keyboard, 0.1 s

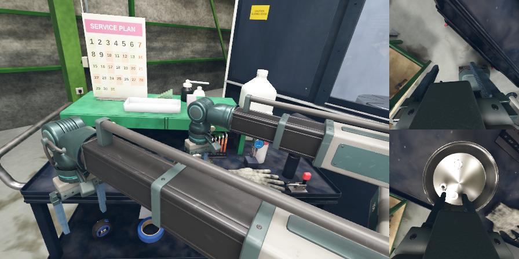R 37 450 566, 1 100 0, 88 -1 48, 40. L -246 450 371, 0 100 0, 66 0 75, 80. Camera 1346, 3 44 90, 100 -7 0

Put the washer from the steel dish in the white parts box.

R> x22
